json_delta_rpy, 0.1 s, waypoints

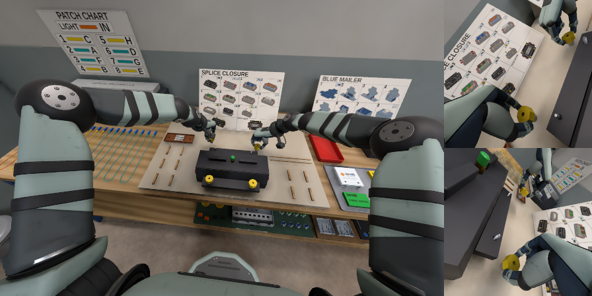R 607 -110 72, -1 0 -100, 46 89 0, 13, tips 13 22 104, 13 57 105, 5 38 53, -8 36 47. L 601 108 112, 1 0 -100, -93 36 -1, 12, tips 13 -22 104, 13 -57 105, 5 -37 53, -9 -36 47. Base. Head 6 49. Camera 133 8 585, 65 7 -75, 10 -99 0

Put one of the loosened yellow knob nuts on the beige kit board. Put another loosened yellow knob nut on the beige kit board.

{"right": {"position": {"x": 0.7, "y": -0.3, "z": -13.9}, "rotation": {"roll": 0.0, "pitch": 0.0, "yaw": -3.1}, "grip": 0.00, "thumb": {"thumb_x": 1.2, "thumb_y": 13.4, "thumb_z": -3.7}, "index": {"index_x": 2.1, "index_y": -13.4, "index_z": -3.6}, "middle": {"middle_x": 0.0, "middle_y": 0.0, "middle_z": -0.1}, "ring": {"ring_x": 0.0, "ring_y": -0.9, "ring_z": 0.8}}, "left": {"position": {"x": 4.6, "y": 3.2, "z": -18.0}, "rotation": {"roll": -0.1, "pitch": 0.1, "yaw": -17.5}, "grip": 0.00, "thumb": {"thumb_x": 1.1, "thumb_y": -13.5, "thumb_z": -3.1}, "index": {"index_x": 1.9, "index_y": 13.9, "index_z": -3.8}, "middle": {"middle_x": 0.0, "middle_y": 0.5, "middle_z": 0.7}, "ring": {"ring_x": 0.0, "ring_y": 0.0, "ring_z": -0.1}}, "base": {"forward": -0.5, "left": -0.4, "turn_left": 0.0}, "head": {"pan": 0.2, "tilt": 0.0}}
